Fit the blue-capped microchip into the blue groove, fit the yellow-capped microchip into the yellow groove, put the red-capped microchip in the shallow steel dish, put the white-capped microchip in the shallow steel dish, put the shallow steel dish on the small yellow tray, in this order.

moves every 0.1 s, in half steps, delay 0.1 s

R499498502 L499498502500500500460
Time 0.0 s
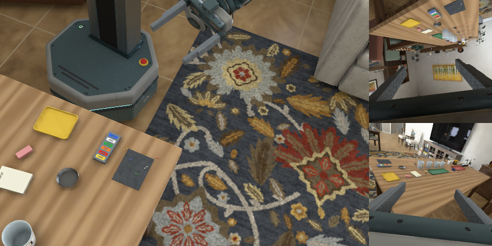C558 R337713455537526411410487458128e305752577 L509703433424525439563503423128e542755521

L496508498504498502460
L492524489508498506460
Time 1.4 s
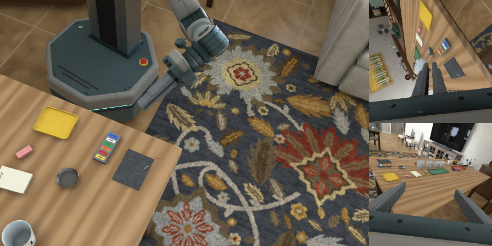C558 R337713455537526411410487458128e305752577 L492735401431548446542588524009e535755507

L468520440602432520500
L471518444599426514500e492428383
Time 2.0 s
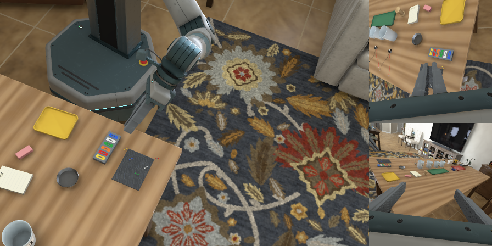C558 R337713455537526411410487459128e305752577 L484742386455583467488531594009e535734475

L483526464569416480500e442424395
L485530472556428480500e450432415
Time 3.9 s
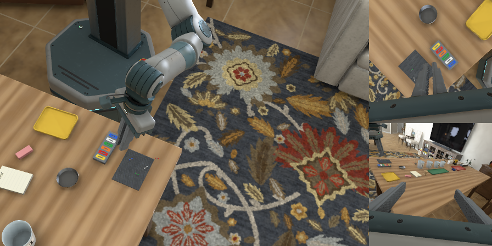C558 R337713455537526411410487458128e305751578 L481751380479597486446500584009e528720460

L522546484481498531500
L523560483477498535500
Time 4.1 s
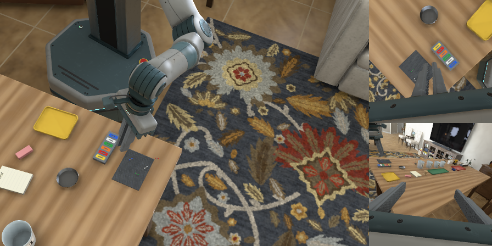C558 R337713455537526411410487458128e305751578 L482753378472595483446500584009e531723464

L518560487480498530500
L511548492487500520500
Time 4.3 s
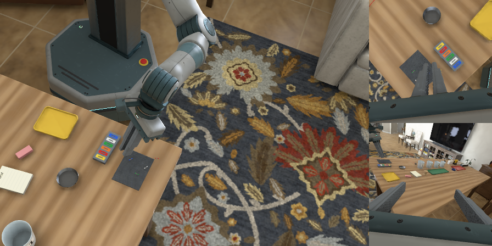C558 R337713455537526411410487458128e305751578 L484757377465591478446499584009e533726467

L504530497493500510500
L500518500
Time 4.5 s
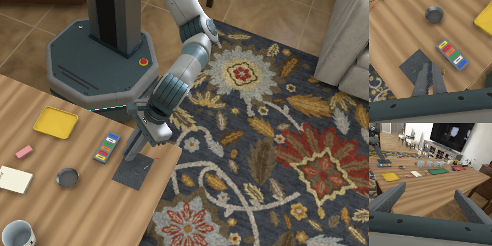C558 R337713455537526411410487458128e305751578 L485762376459587474446499584009e534730471

hold
hold
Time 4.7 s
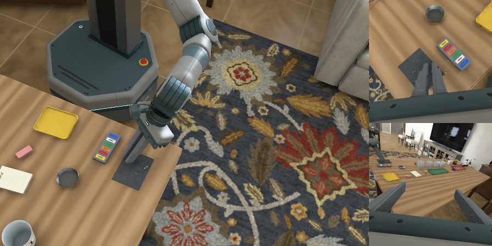C558 R337713455537526411410487458128e305751578 L485764376457586473446499584009e535731473

hold
L501498503
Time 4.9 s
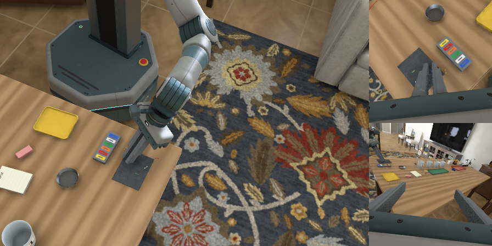C558 R337713455537526411410487458128e305751578 L485764376458586473446500584009e535731473

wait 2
L499502502
L499506502
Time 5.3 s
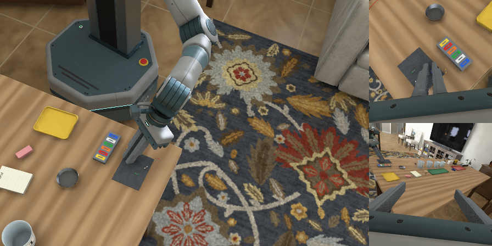C558 R337713455537526411410487458128e305751578 L485764376458586473446500584009e535731473

L499510502
L499508502
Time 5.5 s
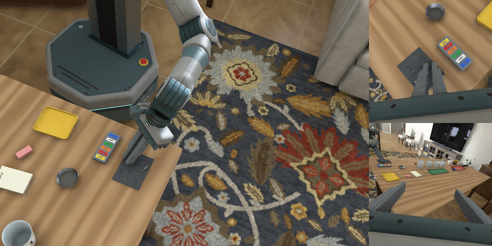C558 R337713455537526411410487458128e305751578 L485765376458586473446500584009e534732473

hold
hold
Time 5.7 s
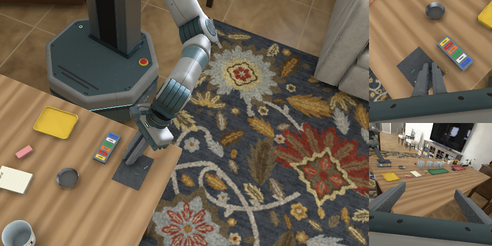C558 R337713455537526411410487458128e305751578 L485766376458586473446500584009e534732473

L498502504501500498491
hold
hold
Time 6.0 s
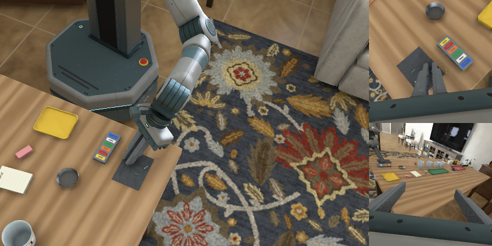C558 R337713455537526411410487458128e305751578 L485766376458586473446500584008e534732473

hold
hold
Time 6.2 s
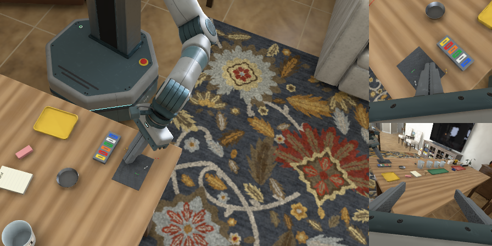C558 R337713455537526411410487458128e305751578 L485766376458587473446500584001e534732473

hold
L496488507500504500500
L492474511501512498500
L481460528501536494500
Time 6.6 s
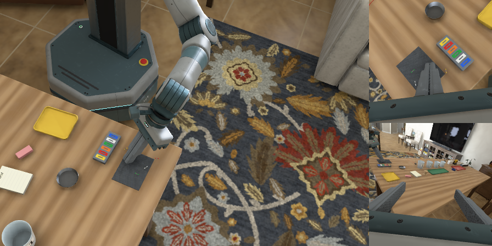C558 R337713455537526411410487458128e305751578 L485766376458587473446500584001e534732473

L470450545503562490500
L458456564503586490500e482458452
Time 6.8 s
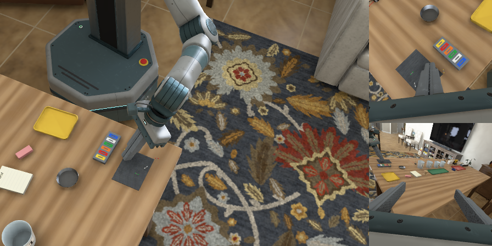C558 R337713455537526411410487458128e305751578 L483762379457588480459501591001e535728470

L449468575505602496500e481452450
L446486578504608502500e483452455
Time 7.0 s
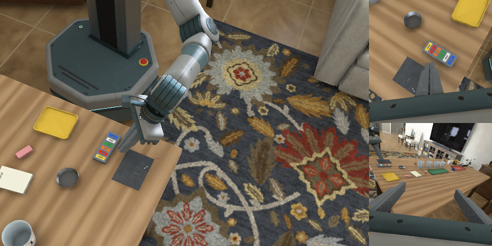C558 R337713455537526411410487458128e305751578 L480759383456589489478501598001e534726468

L451498576503604508500e488450458
L461510561502582510500e491460470
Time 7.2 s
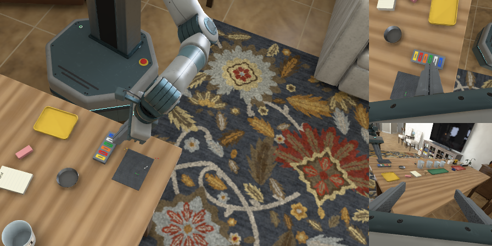C558 R337713455537526411410487458128e305752578 L475758389455589504508500600001e533723465

L475518543502556510500e493472478
L485518524501530507500e495486488
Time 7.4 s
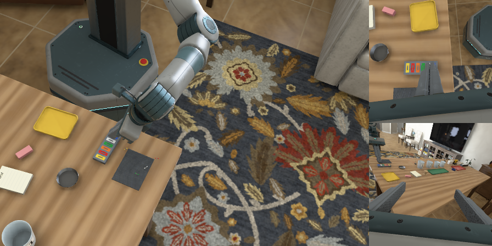C558 R337713455537526411410487458128e305752577 L472759394455588516532500595001e532719462

L493514512
L497508505
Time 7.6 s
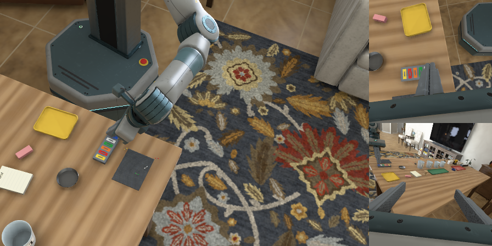C558 R337713455537526411410487458128e305752578 L471762396454587520540500592001e532717461

hold
hold
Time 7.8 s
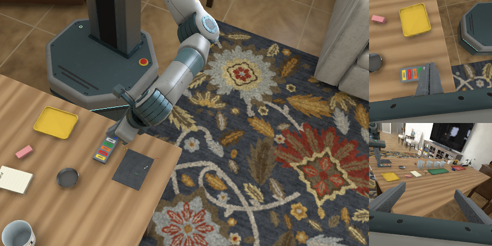C558 R337713455537526411410487458128e305752578 L471762396454586520540500592001e532717461

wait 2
L501500503
L500502504500502500500
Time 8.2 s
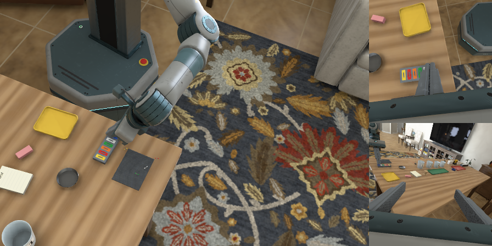C558 R337713455537526411410487458128e305752578 L471762396454586520540500592001e532717461

L500504504
L498504504
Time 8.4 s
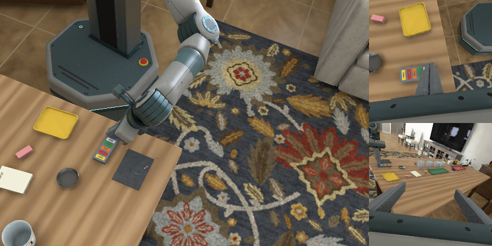C558 R337713455537526411410487458128e305752578 L471763396454586520540500592001e532717461

L499502502
L499500502500500500510
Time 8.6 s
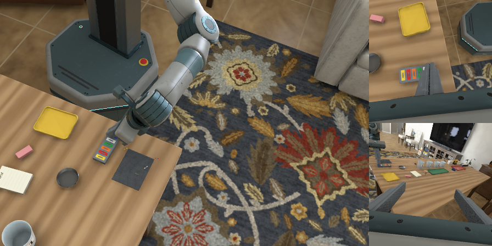C558 R337713455537526411410487458128e305752578 L471763396454586521541500591001e532717461

L499498502500500500507
hold
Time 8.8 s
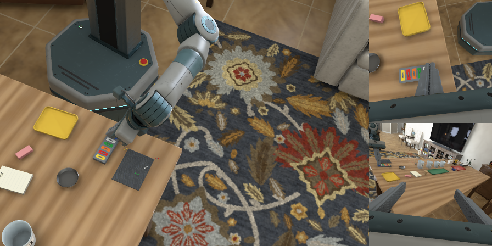C558 R337713455537526411410487458128e305752578 L471763396454586521541500591005e532718461

hold
hold
